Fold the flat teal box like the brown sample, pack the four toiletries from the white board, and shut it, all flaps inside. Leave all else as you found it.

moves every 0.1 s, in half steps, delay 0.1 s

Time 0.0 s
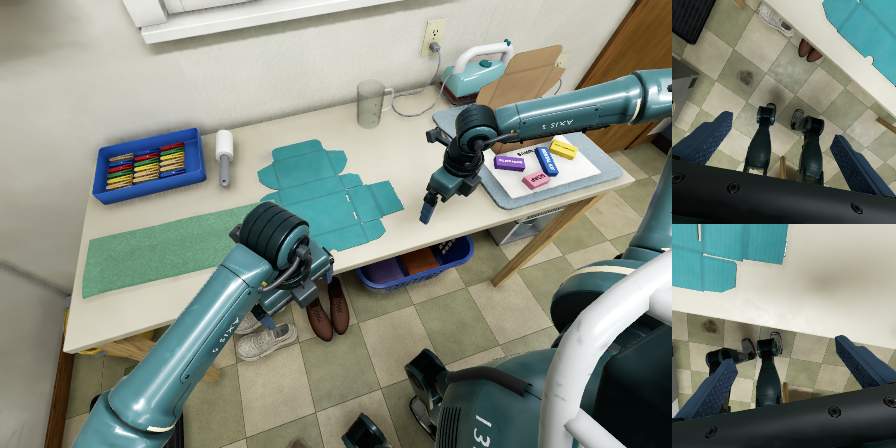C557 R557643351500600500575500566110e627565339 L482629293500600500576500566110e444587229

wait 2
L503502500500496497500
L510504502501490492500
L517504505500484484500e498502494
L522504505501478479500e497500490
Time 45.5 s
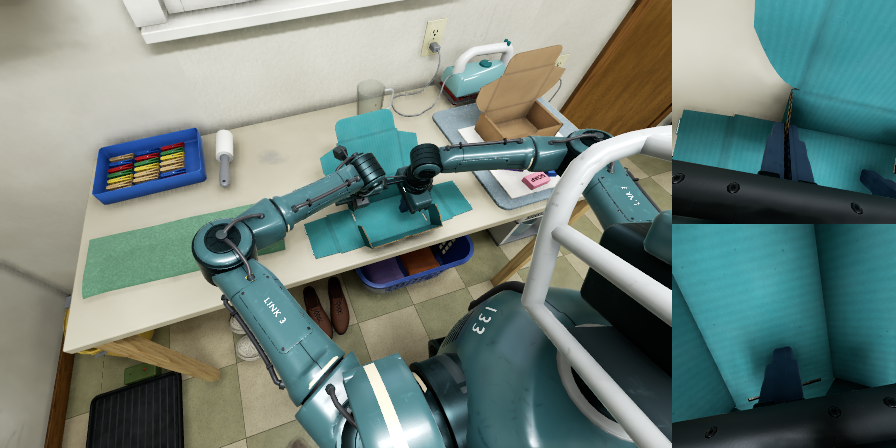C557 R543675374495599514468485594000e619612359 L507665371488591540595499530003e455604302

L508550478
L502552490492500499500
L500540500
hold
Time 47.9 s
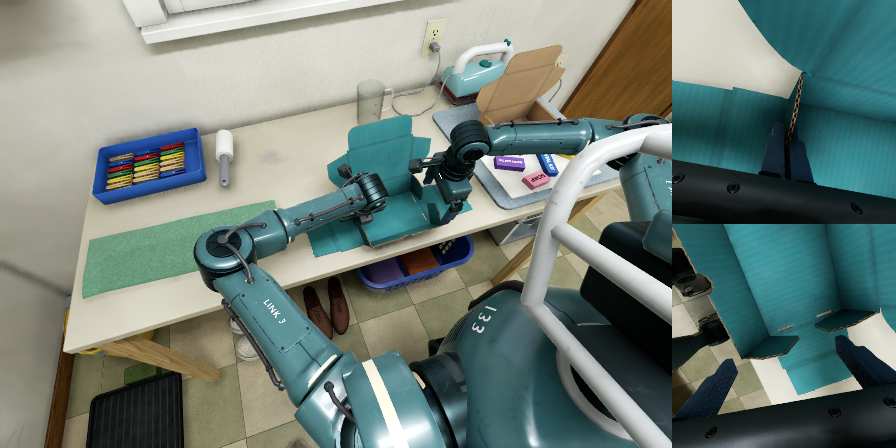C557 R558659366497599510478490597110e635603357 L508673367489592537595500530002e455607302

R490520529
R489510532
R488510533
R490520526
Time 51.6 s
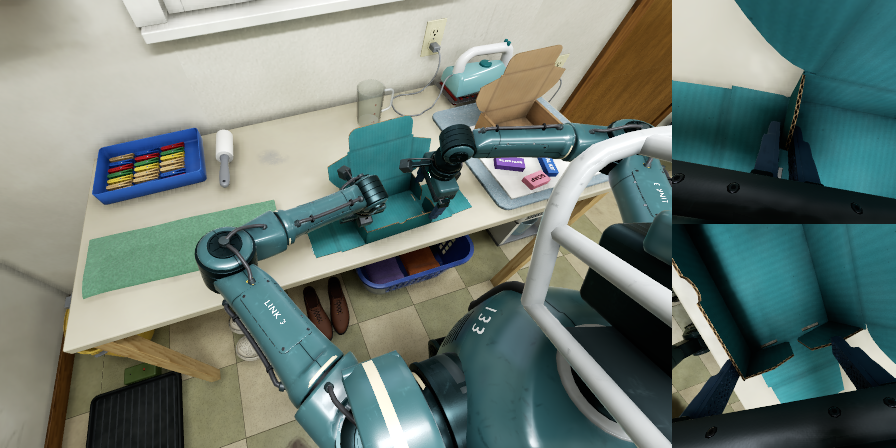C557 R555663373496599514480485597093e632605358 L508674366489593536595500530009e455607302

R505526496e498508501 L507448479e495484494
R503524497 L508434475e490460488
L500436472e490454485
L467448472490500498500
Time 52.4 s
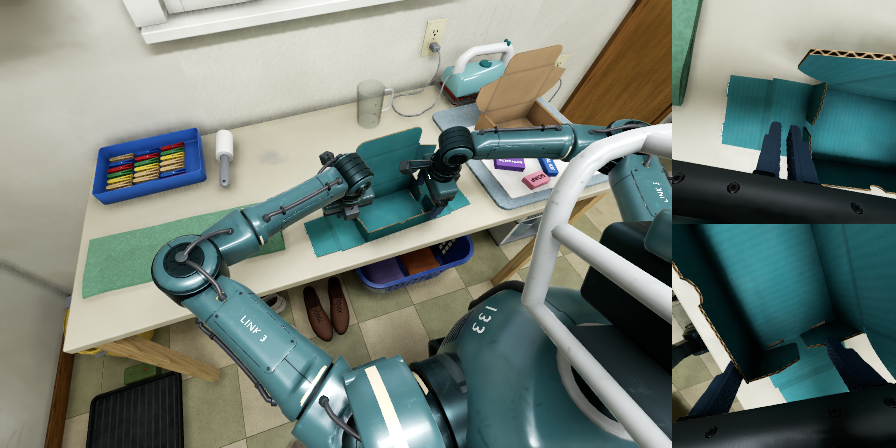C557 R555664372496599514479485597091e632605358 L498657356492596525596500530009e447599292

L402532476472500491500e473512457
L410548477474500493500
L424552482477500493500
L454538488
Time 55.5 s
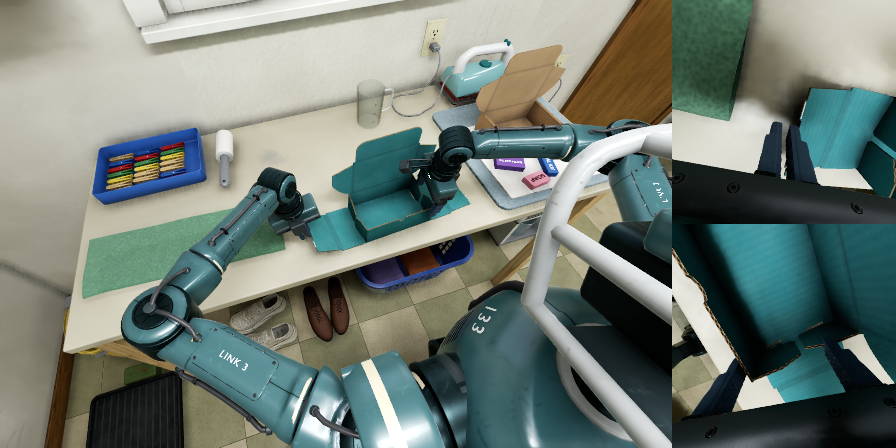C557 R555664373495599514480485597086e632606358 L478669350520597510591478534007e437608276

L541480519521498468500
L546486519520496471500
L543490519520496477500
L528496513513498487500
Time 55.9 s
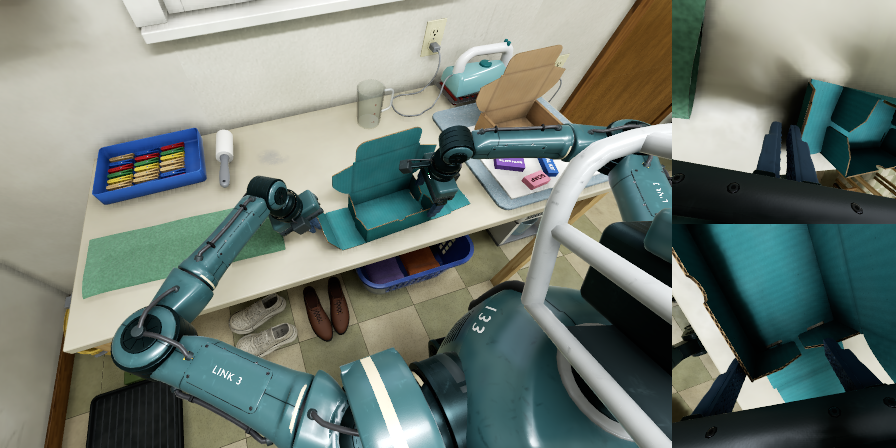C557 R555664373495599514480485597086e632606358 L486666353538589524584455531008e435611271

hold
hold
hold
L503500503503498495540
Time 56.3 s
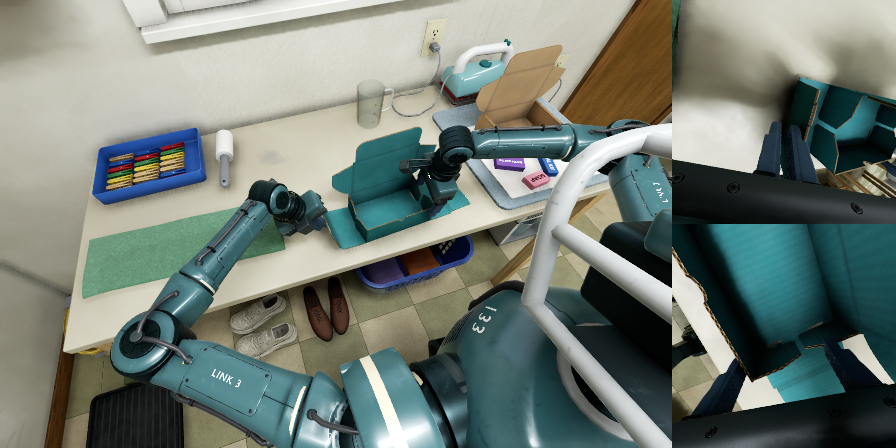C557 R555664373495599514480485597086e632606358 L488665354540588526583453531008e435612271

L503498503507498492540
L503496503510498490540
L504494505510496490540
L504494505510496490500
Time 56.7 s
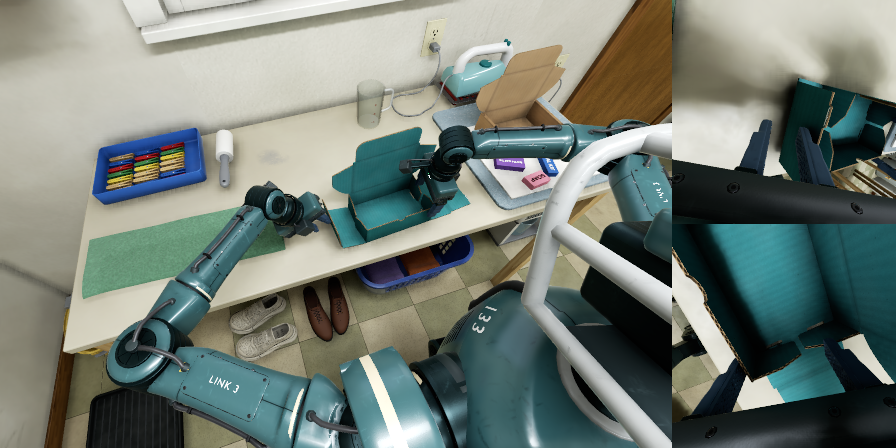C557 R555664373495599514479485597086e632606358 L488664354544584532580447529033e434613268

L505496506510496487500
L522496511517494479500e495510478
L538498518522490470500e497516480
L545508521524492466500
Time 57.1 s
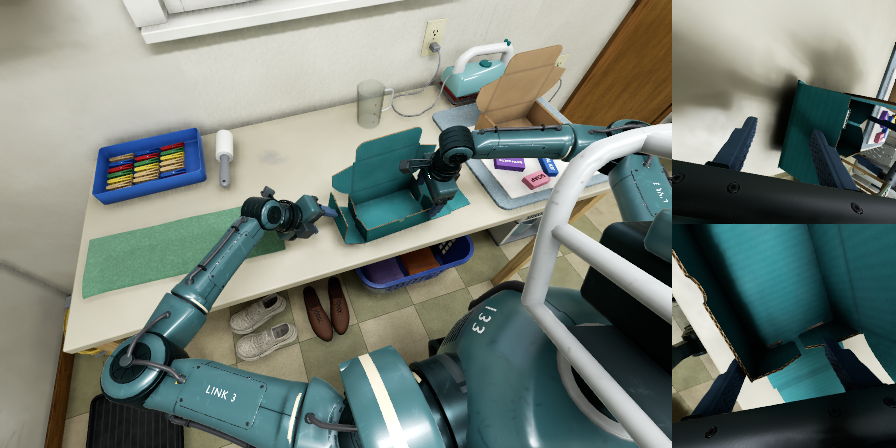C557 R555664373495599514480485597086e632606358 L492663356554571544569432526059e433615263

L541518519521492468500
L542520517514494479500
L548516521507498489500
L550504521498502501500
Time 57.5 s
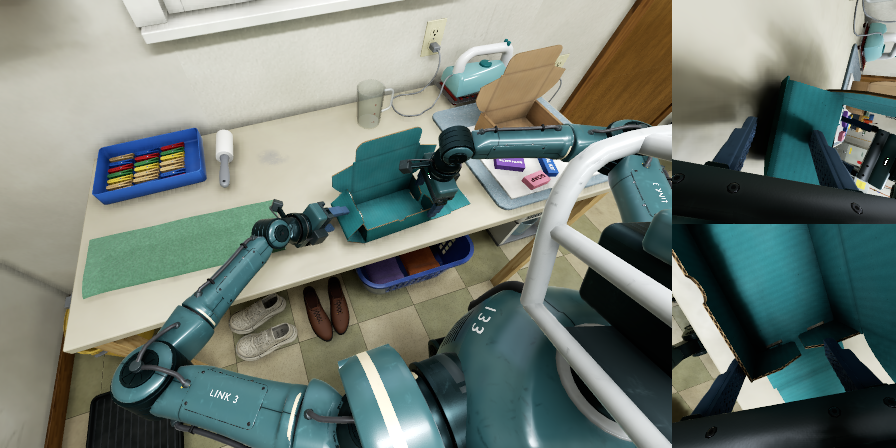C557 R555664373495599514480485597086e632606358 L502665359563556554555419520060e434621264

L546490519493502511500
L546482519491502518500
L542484517491500520500e515458557
L528492513494500515500e511468540
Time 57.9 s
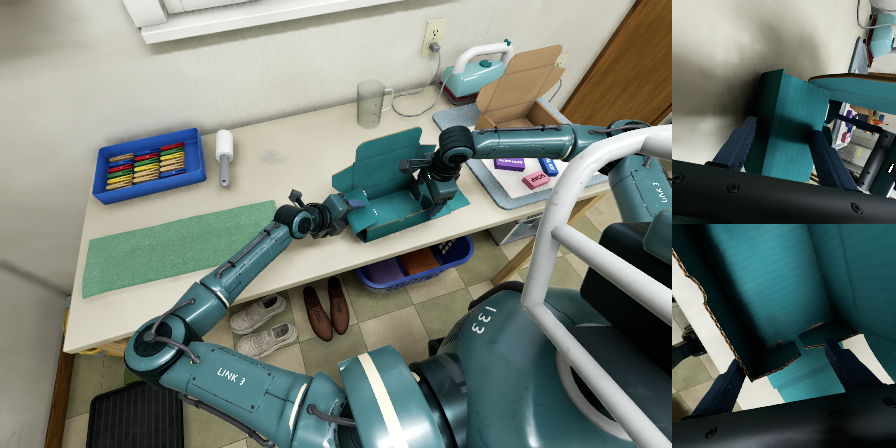C557 R555664373495599514480485597086e632606358 L511662362557565550563426523061e437616274

L511498507498500507500e505488516
hold
hold
R502522496 L503508503498500504478
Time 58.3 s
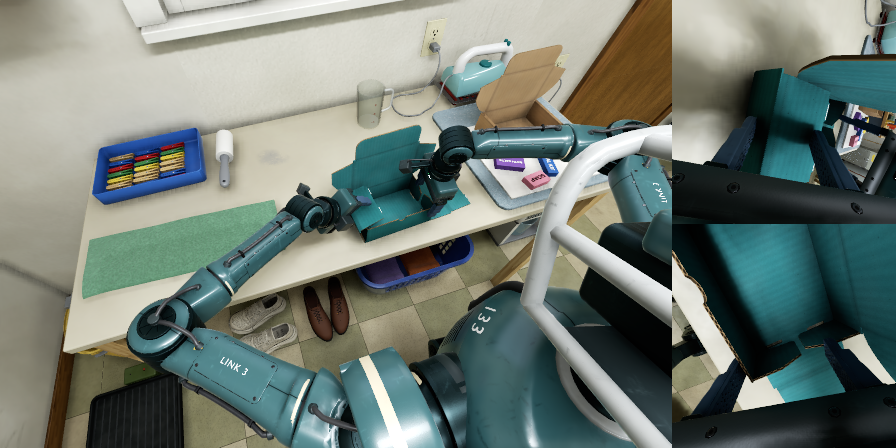C557 R555664373495599514480485597086e632606358 L512662363555567550565428524061e437614276

R502520496 L501512504496500511500
R502518496 L502512506493500526500
L503510507490498542500
R503520495 L504510512492494547500
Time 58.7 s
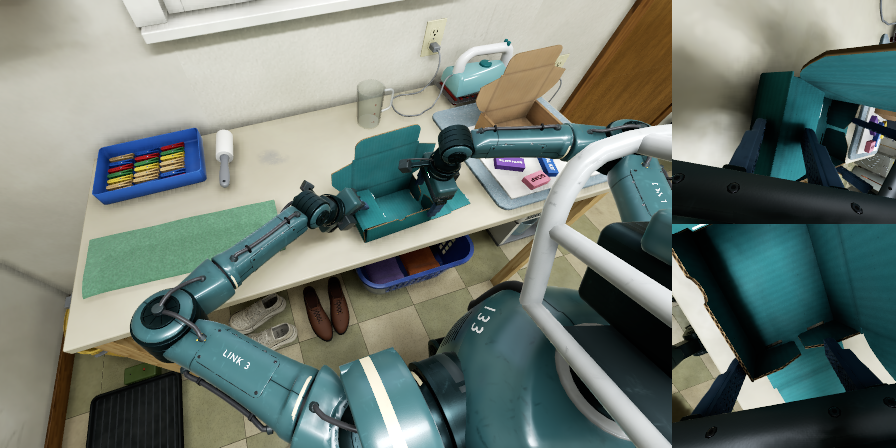C557 R555663373496599514480486597086e632606358 L512664363541578546577443528040e440610282

L501512514496492549497
L498516517502492550500
L498520520506492549500
L495524522512492550500e552480561
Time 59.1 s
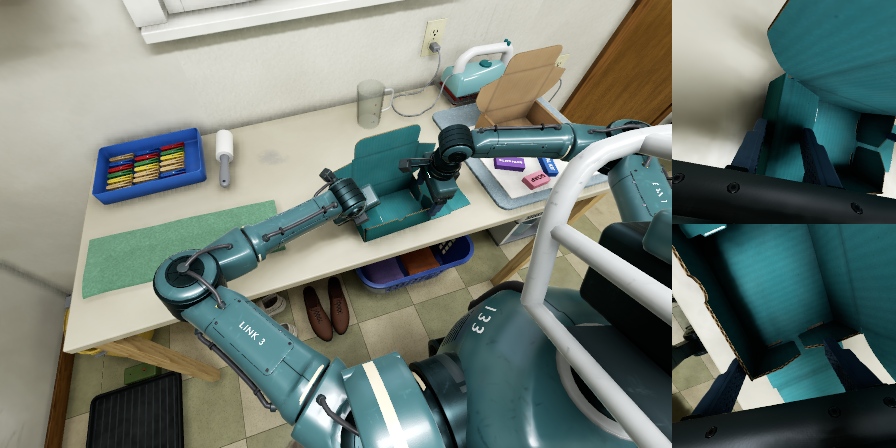C557 R555663373495599514480486597086e632606358 L512665365509587548590472533038e448604294

L492528525516492549500e551490557
L489528527522494546500e547504549
L488526523523496538500e537512537
L490516513515498522500
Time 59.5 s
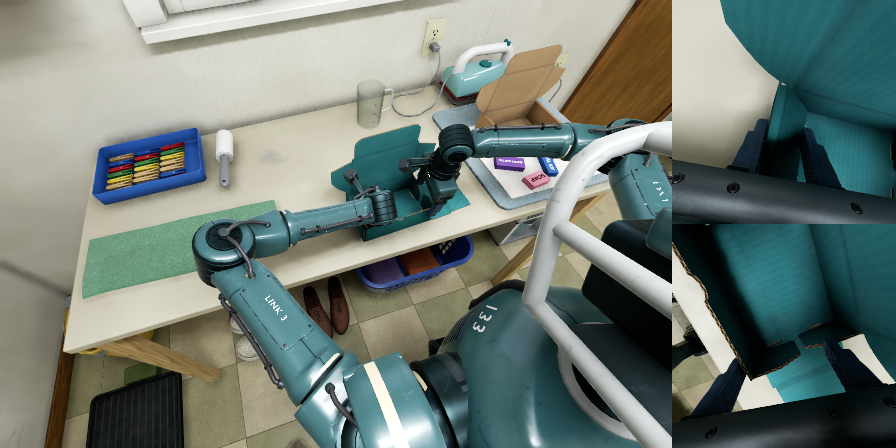C557 R555663373495599513480486597086e632605358 L511670370481577560594497534037e458603304

hold
hold
R498502501500500500500 L498502501
hold
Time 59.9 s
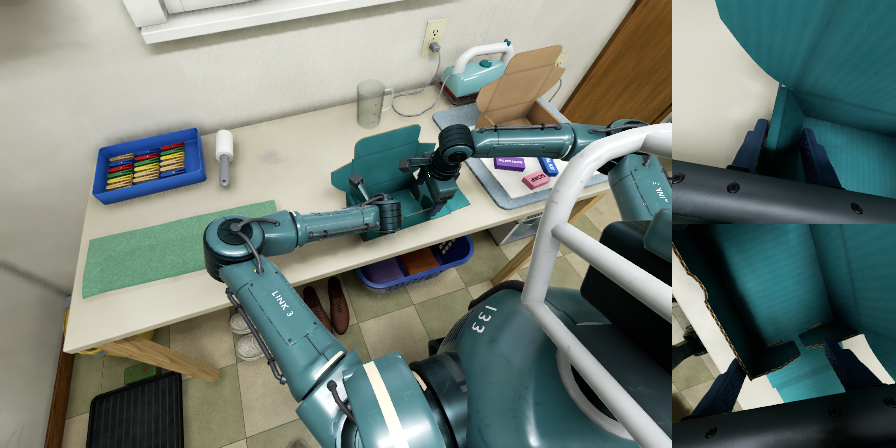C557 R555663373495599514480485597086e632605358 L510670370478575562594499535037e458604305

L501500502500500500500
R502502499
hold
L500502500
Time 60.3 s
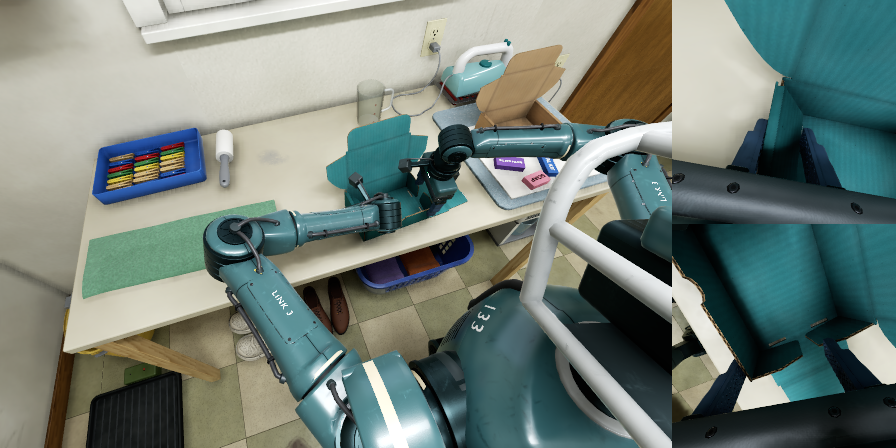C557 R555663374495599514480486597085e632605358 L510670370478575562594499535038e458604305

R502502499497500500500
R503510495493498498500 L499502498501500502500
R505516491492498496500 L499502498501500504500
R504516492
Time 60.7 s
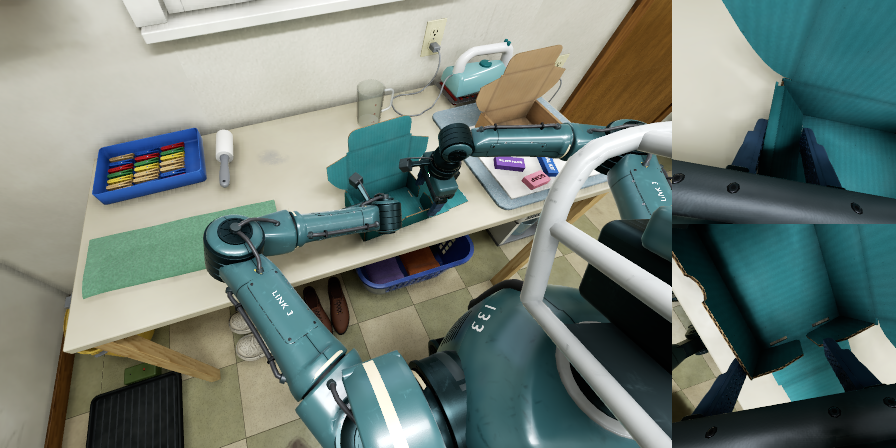C557 R555664373496599511479488597085e632606358 L510670370478575563594499535037e458604305

R502512496496500498500 L498502501
hold
hold
hold
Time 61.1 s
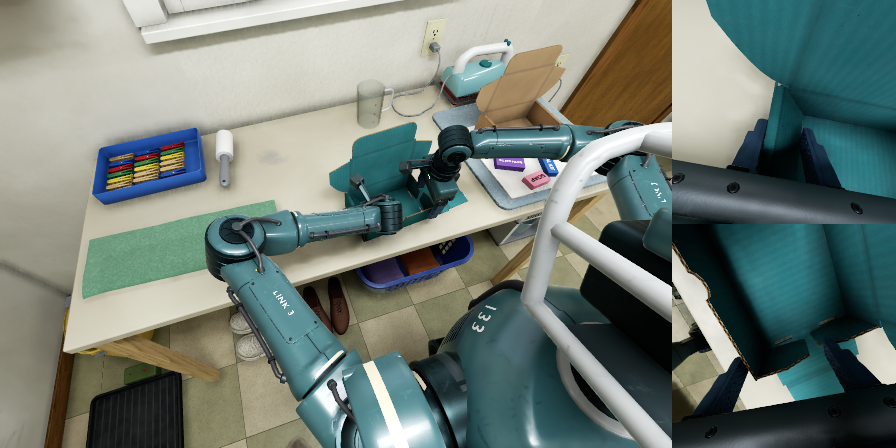C557 R556665372496599510479490597085e632606358 L510670370477574563594500535037e459604305

R502492499499500498519
R502478499499498498500
R498476510497492500500
R493484523497486500500
R493494526
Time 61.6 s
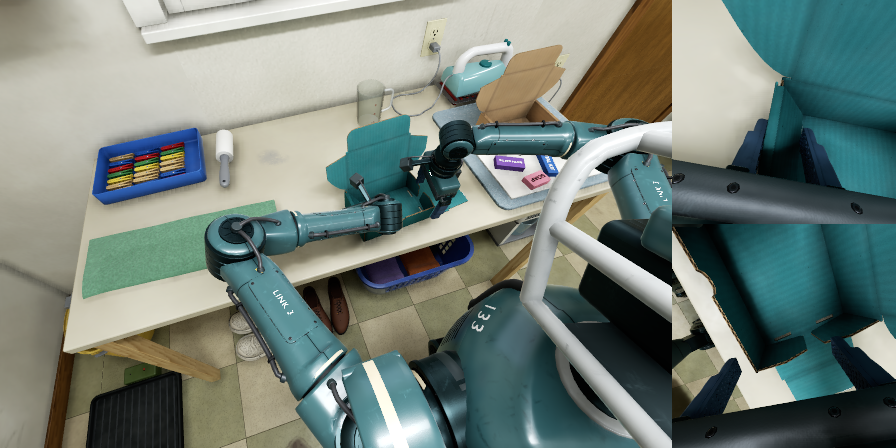C557 R556661373497600509475491596104e631605358 L510670370477574563594500535037e459604305

R492500519500496500500
R498510510
R498518504
R501522502
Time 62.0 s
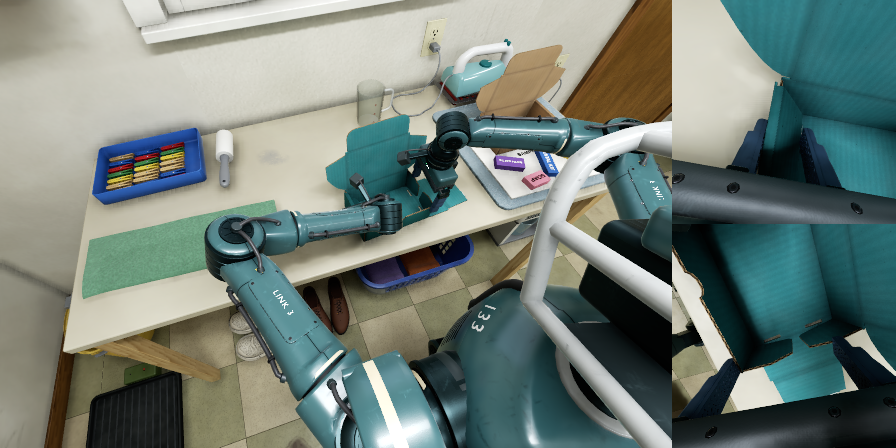C557 R554662377496600508472491596104e630605358 L510670370477574563594500535038e459604305

R500526500
hold
R503524500
hold
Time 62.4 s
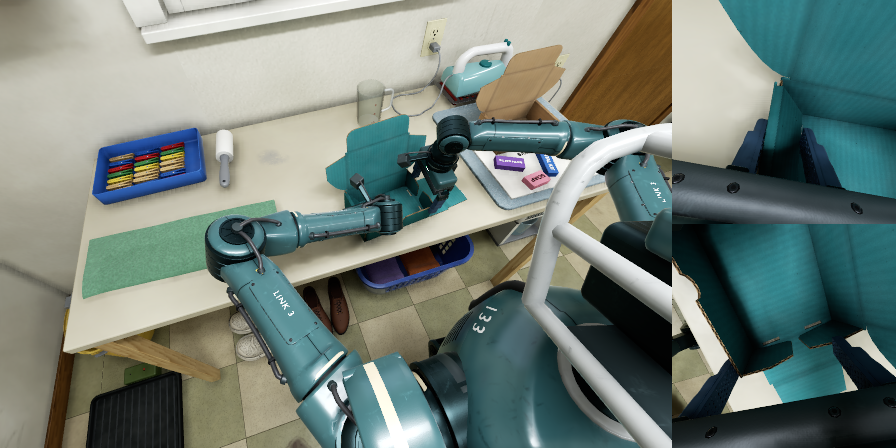C557 R554662377495599511472488595103e630606358 L510670370477574563594500535038e459604305

hold
R503524497493500498486 L486506501500496500490
R505526496 L476510502500492500490
R505526496 L474510500500494500471
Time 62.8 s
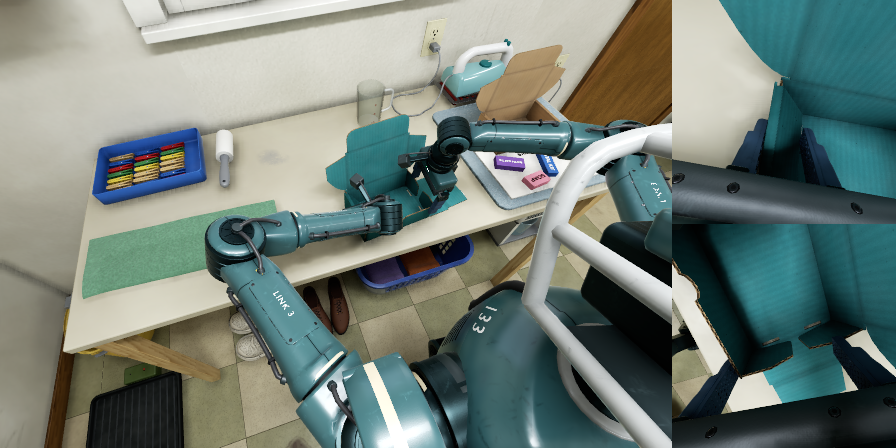C557 R554663376494599512472487595096e631606358 L509671370476574563593500536032e458605305

R504520499493500495500 L483504498
R505520496 L487500497
L492498499
L497494500
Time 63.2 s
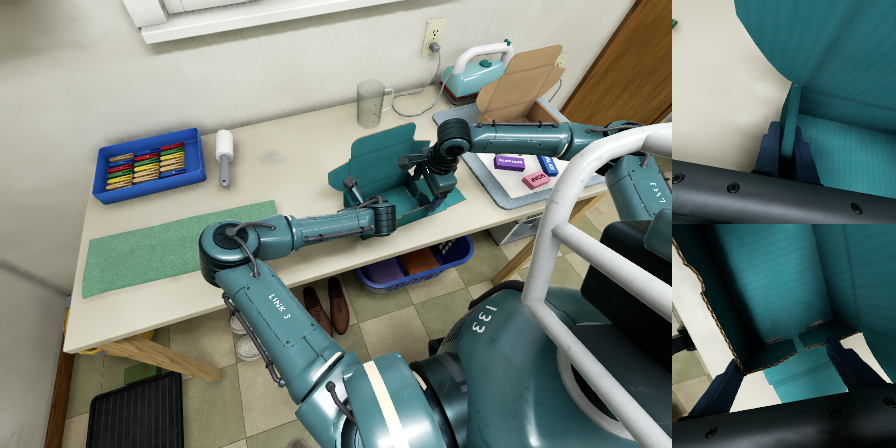C557 R554663377494599512472487595090e631606358 L506671370475574563593499538009e457605303

L497492500
hold
hold
hold
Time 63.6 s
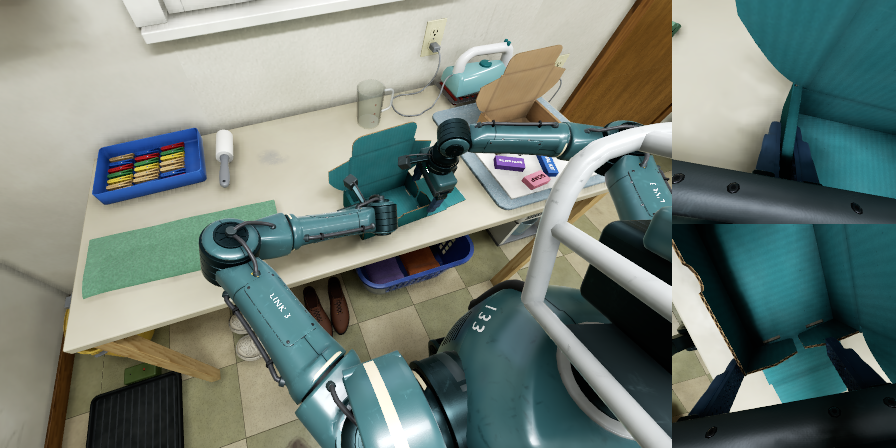C557 R554663377494599512472487595090e631606358 L506670370474574562593501538009e457604304

R503520497492500496496 L498510501
R503522497 L498522501
L498528501
L498534501497498500497e504510505
L498542501
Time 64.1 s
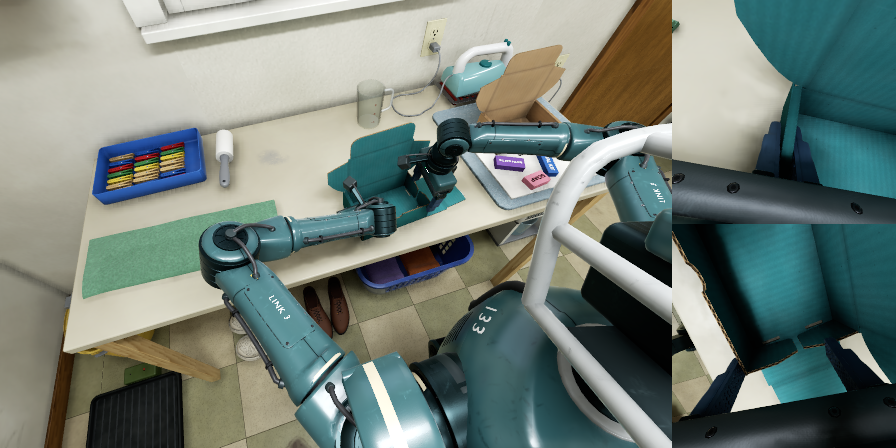C557 R554663377494599512472486595088e631606358 L506672370475573563593500538010e457605304

L498544501
L498544501
hold
hold
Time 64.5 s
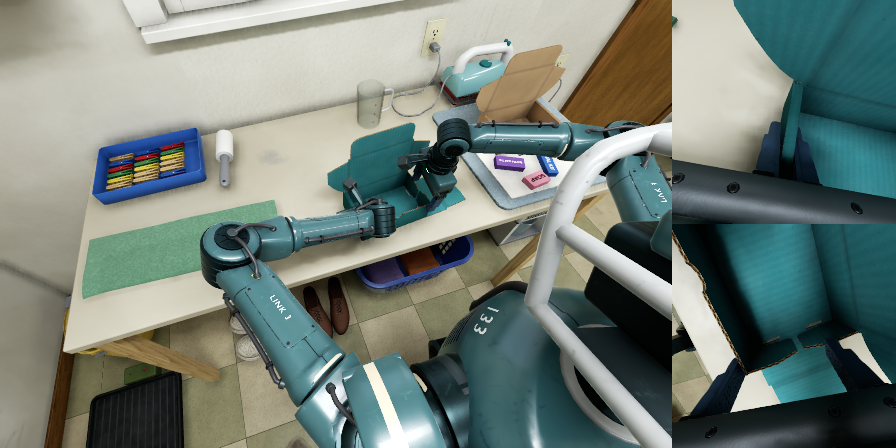C557 R554663377494599512472486595088e631606358 L506673370475575562593500538010e457605304

hold
L496536501498500507513
L493534501496500514500
L490530500493498521500
L489526499496498524500
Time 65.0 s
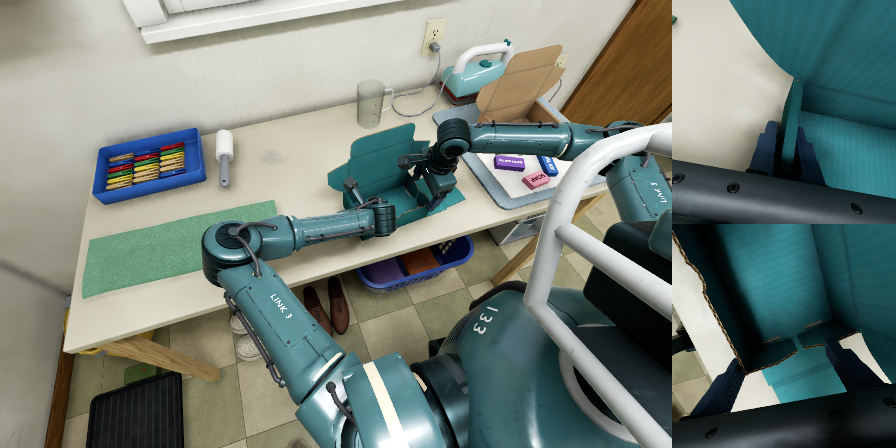C557 R554663377494599512472486595088e631606358 L506673369472576559593505537022e459605305

L490526500496498521500
R506520498 L491528502498498517500
R506512495 L494528502502498512500
R509500492
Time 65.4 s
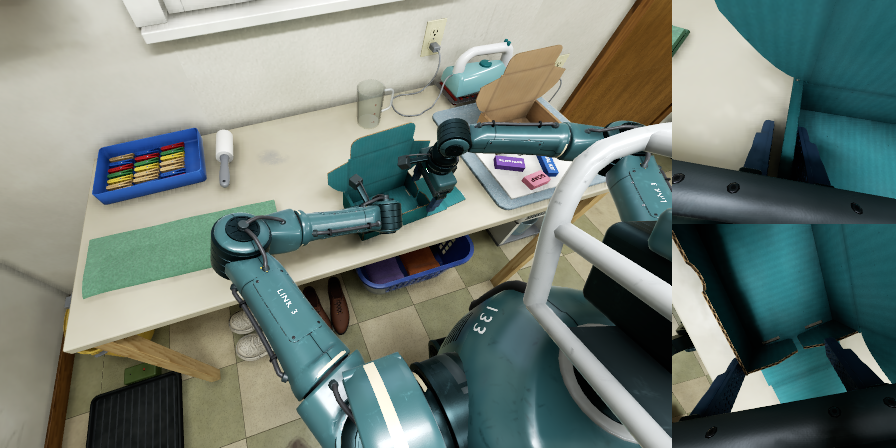C557 R554663377494599512472486595088e631606358 L505673369466575556592514536024e461604307

R512484493 L498522504507496499500
R513466497 L501514504511496491500e493506495
R513454503 L503504507513496484500
R514454504e512470496 L505498506513498484500
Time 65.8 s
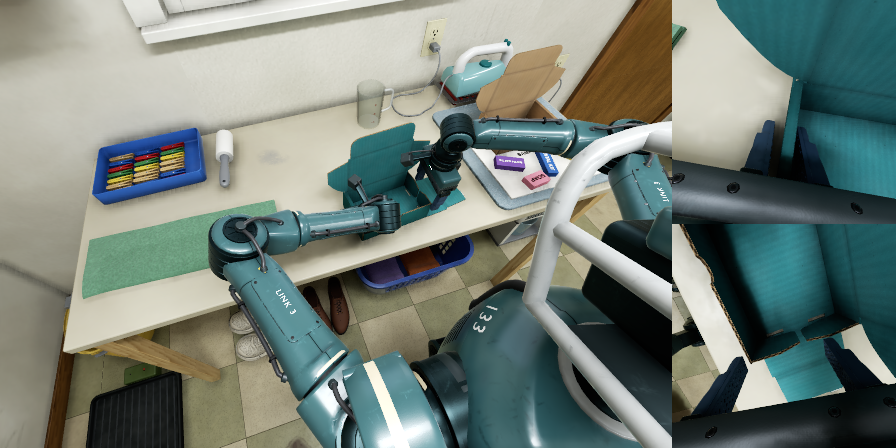C557 R556660376495599510472490595086e632605358 L505673369470576558593509537022e459604306

R510470502e507474497 L502496506511498491500
R503490500e502490499
Re498504501
hold
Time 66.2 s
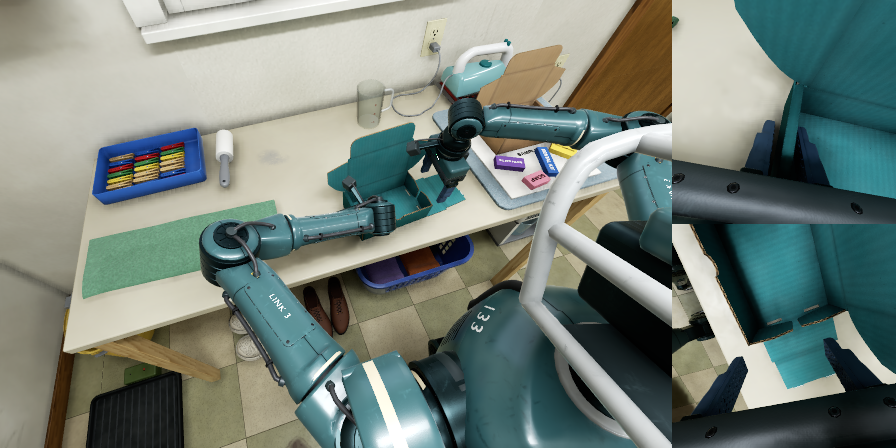C557 R558653376496600509472490595086e633601357 L506672370474575561592500538022e457605304

hold
hold
hold
R502502499
hold
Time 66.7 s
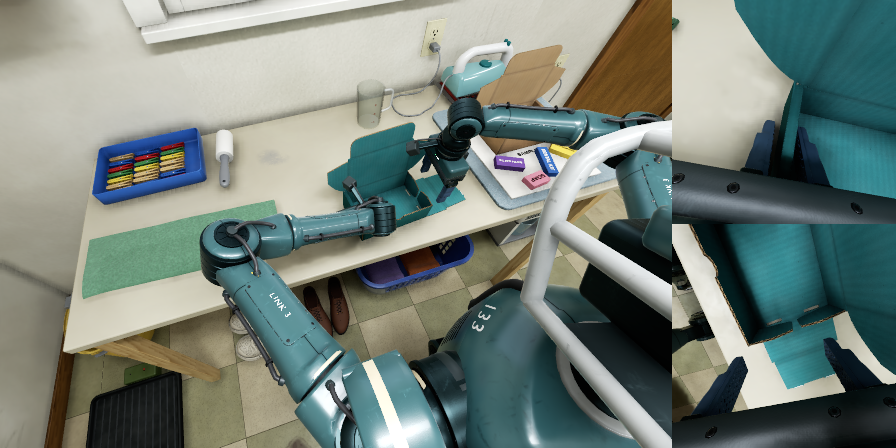C557 R558653376496600509472490595086e633601357 L506672370474574562592500538022e457604304

hold
hold
R521502514497530500460 L500504500500500500478
R542504530496558501460
R554504539496570501460
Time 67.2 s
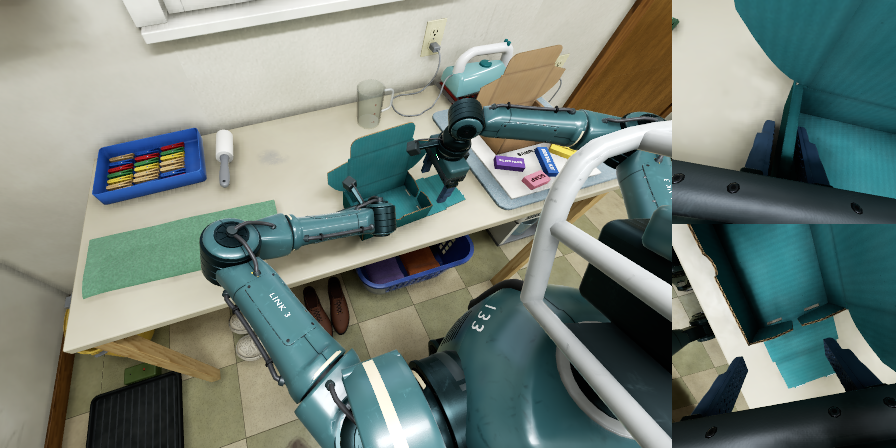C557 R561653378497600508485492599078e636602357 L506672370475575562592500538017e457604304

R553504537496570501460 L500504500
R552504535496572501460e531498491 L500508500
R552504535496572501460e527498492 L500512500
R553502537496570501462e528500490
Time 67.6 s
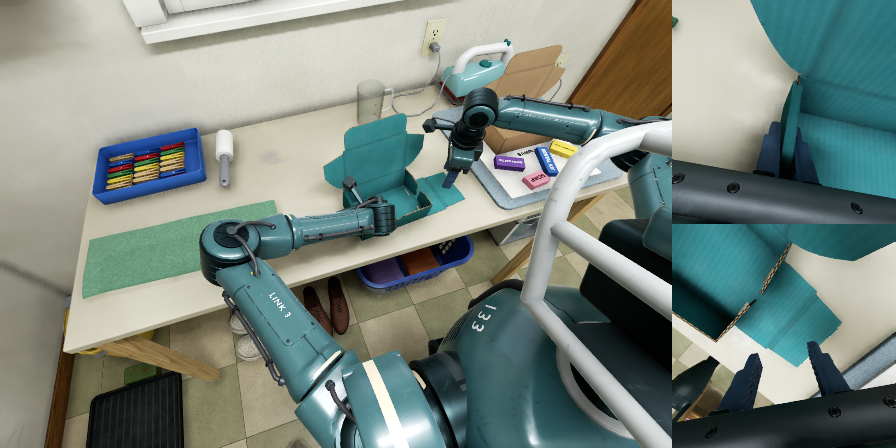C557 R572654385499600505535495593042e642602355 L506672370475575562592500538009e457605304

R552504535494570502500e524500491
R550506537494570502500
R550508537496568501500
R543516532496562501500
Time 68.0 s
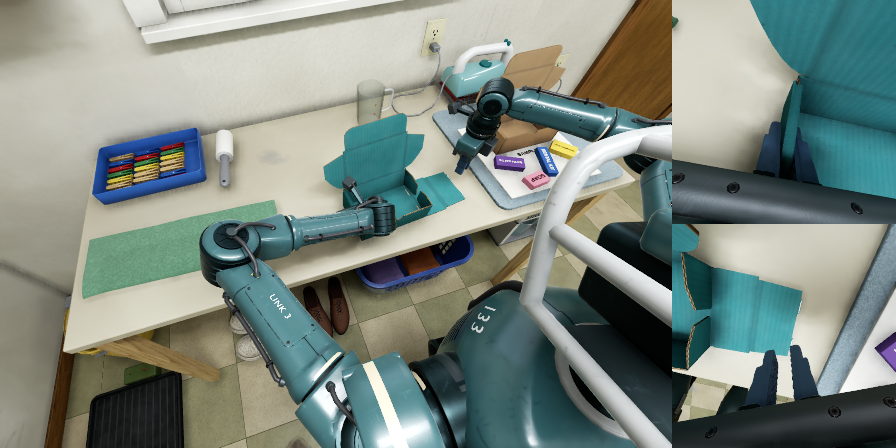C557 R582655393499600502576499565008e647603353 L506672370475575562592500538009e457605304

R536530525496552501500
R520546515498530501500
R509554508500510500500
R503540503
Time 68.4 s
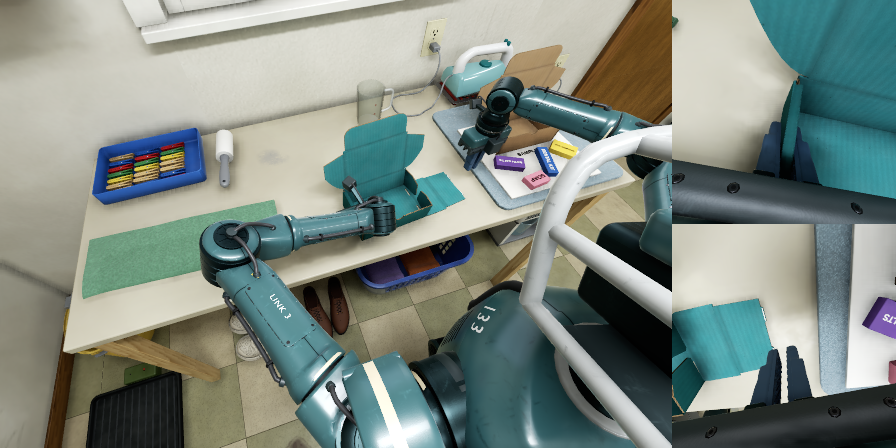C557 R589662397499600499592501539008e649607352 L506672370475575562592500538009e457605304

hold
hold
hold
hold
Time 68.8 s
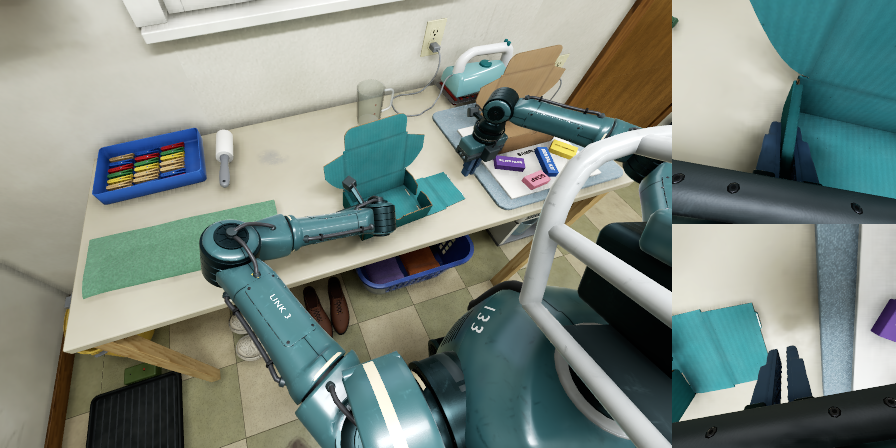C557 R589665397499600500592501539008e649607352 L506672370475575562592500538009e457605304

hold
R500500503
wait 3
L500506500501500502521
L500496500
R500500500 L500480500
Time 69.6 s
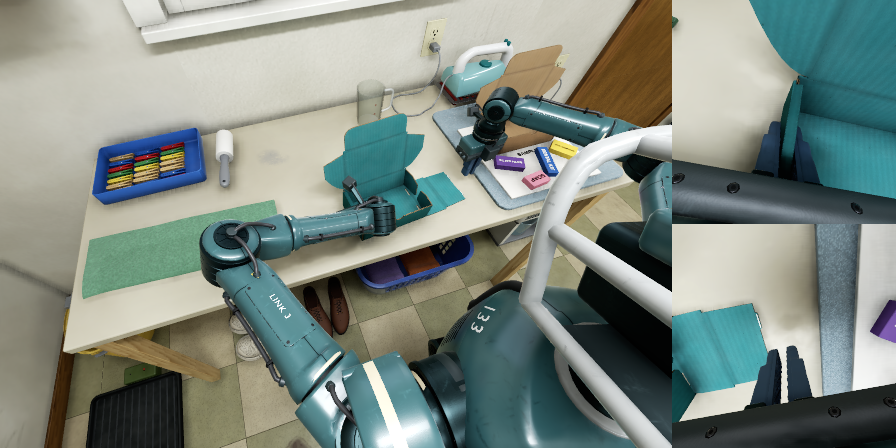C557 R589665398499600500592501539008e649607352 L506672370475575561592500538019e457605304

L500466500
L502472499
hold
hold
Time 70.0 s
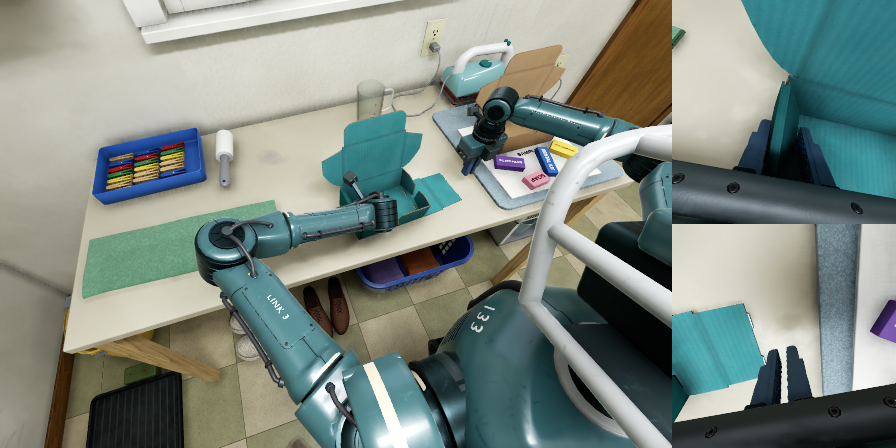C557 R589665397499600500592501539008e649607352 L506667369474574562592500538030e456603303

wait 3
L500500500
hold
hold
R496464488500500500540 L500506500500500500490
R490434478500496500540e503466497 L500512500500500500490e503500503
R475436472503478500540 L500516497500500500490
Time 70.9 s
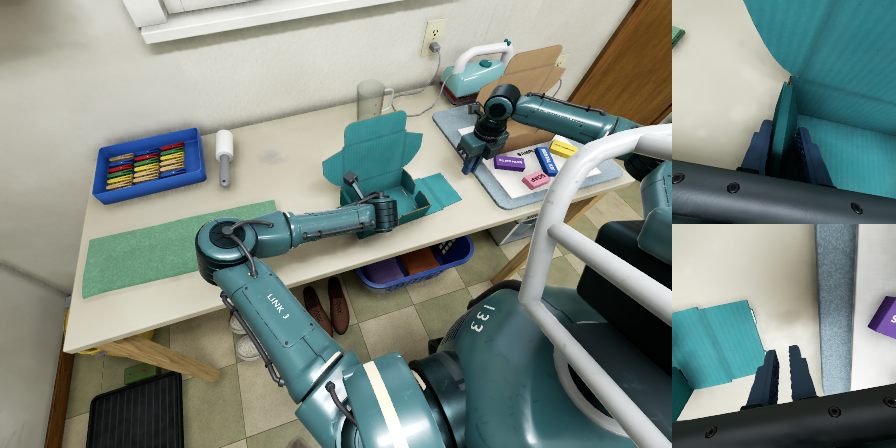C557 R588658395499600500592501540022e649604352 L506669370474574562592500538022e457603303

R463464470503456497540 L502516499
R451488470503440497540
R443500471504432499540 L500504500500500500497
R442506470504430499540
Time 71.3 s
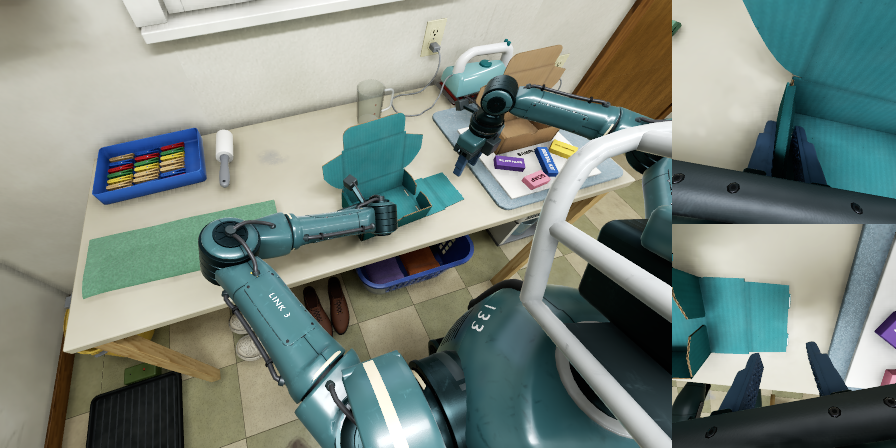C557 R578654389500600502570498571058e645602354 L506670369474574562592500538018e457604304

R442506470504430499540
R441504471504430499540e463498512
R442506472504432499534e460496511
R441506471506430498500e462498510
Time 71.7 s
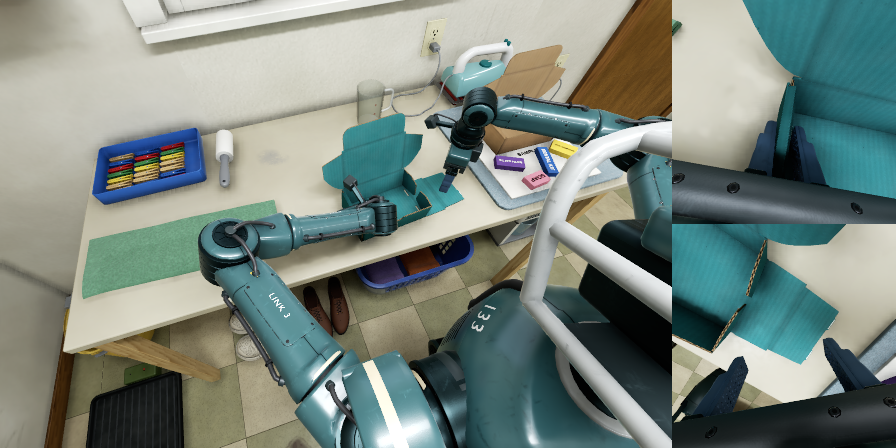C557 R566655383499600506527495596094e638602356 L506671369474574562592500538018e457604304

R441506471506430498500e459502510
R442504470504430499500e462498507
R446504471504436499500
R465502482503460500500
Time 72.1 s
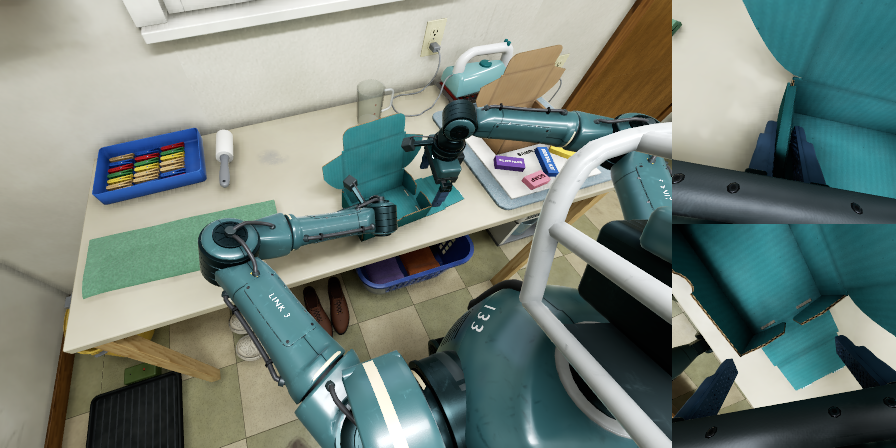C557 R554656377497600509478491597110e630602358 L506671369474574562592500538017e457604304

R487502493500484500500
hold
hold
hold
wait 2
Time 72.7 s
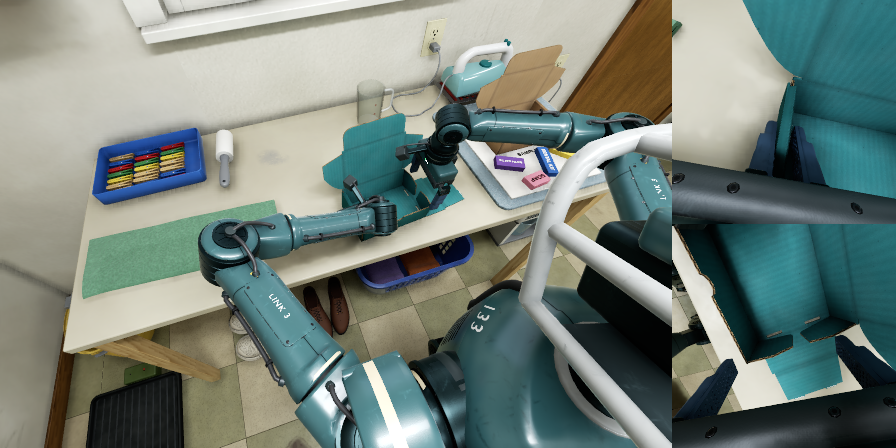C557 R553656376496600508471491595110e628602358 L506671369474574562592500538017e457604304

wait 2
R500512503
R498524504
R497526505500498500500
R496518508
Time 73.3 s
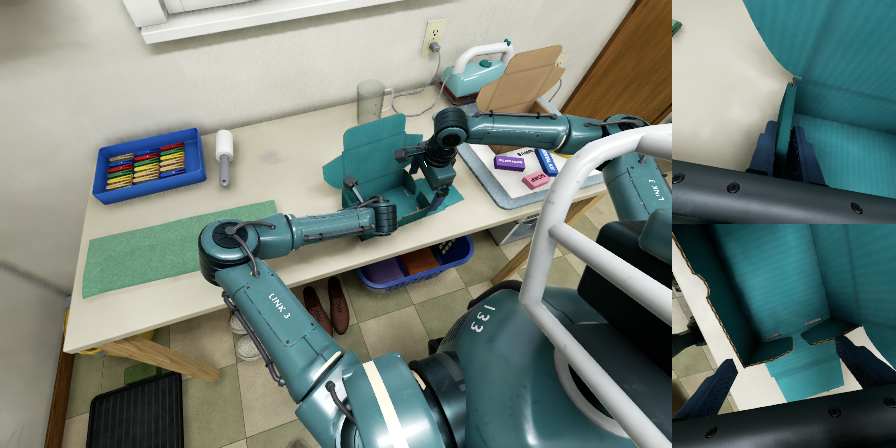C557 R552659376496600508471491595110e628603358 L506671369474574562592500538017e457604304

R498516507
R500518503
R498518501
R500520500 L500502503
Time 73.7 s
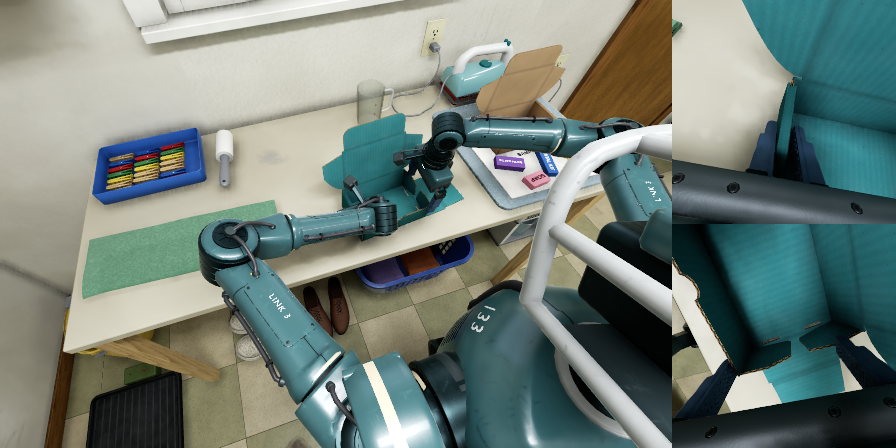C557 R552662378496599509470490595110e628605358 L506670369474574562592500538017e457604304

L498502507497500500500
L498502510496500498500
L496502511496502498500
L496502511496500498500
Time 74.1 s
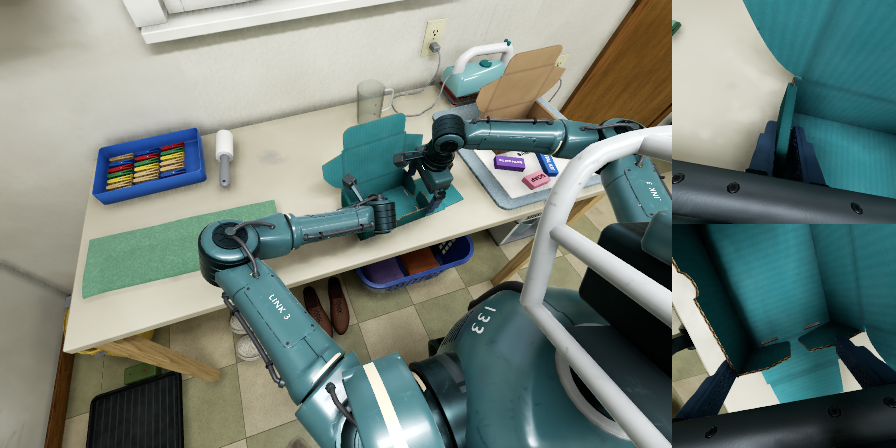C557 R552662378495599511470488595109e628605358 L506671370475575561592500538017e457604304

L498502510496500498500
hold
hold
hold
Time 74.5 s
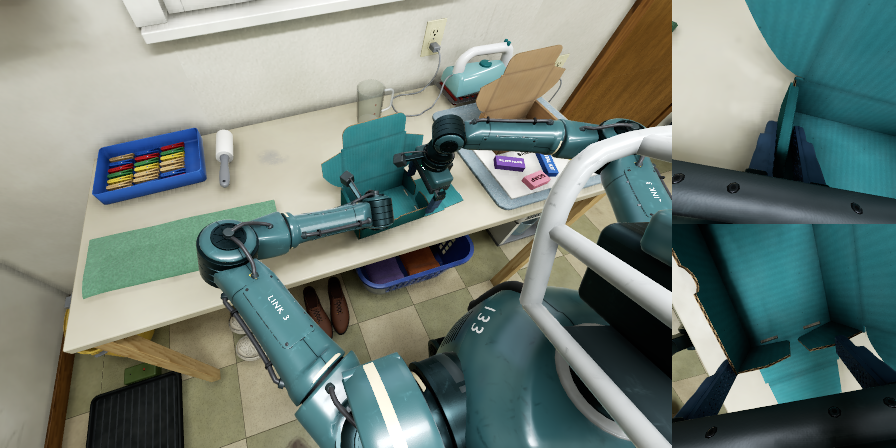C557 R552662378495599511470488595110e628605358 L505671371476576560593500538017e456604303

R502520499493500498484 L500500500500502500491
R503522497 L497500497
L499500498500502500500
L498500501
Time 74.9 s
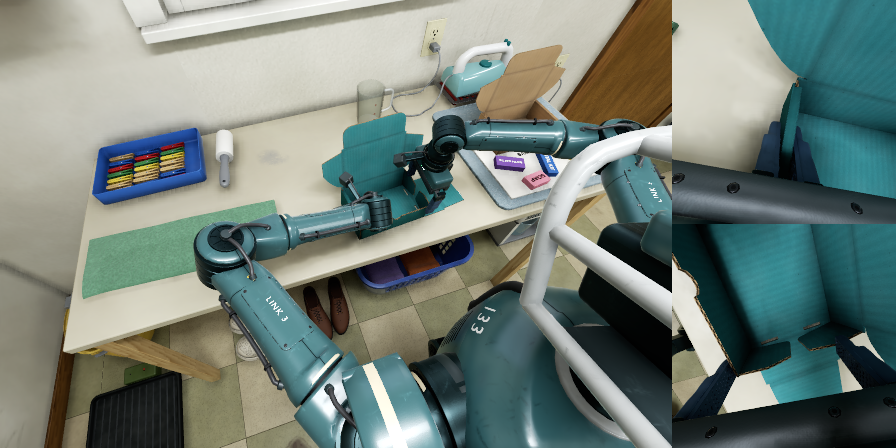C557 R552662378494599512471487595110e628606358 L505671370476576560593500537010e456604303

hold
hold
L501500502500502500496
L501500502500502500509
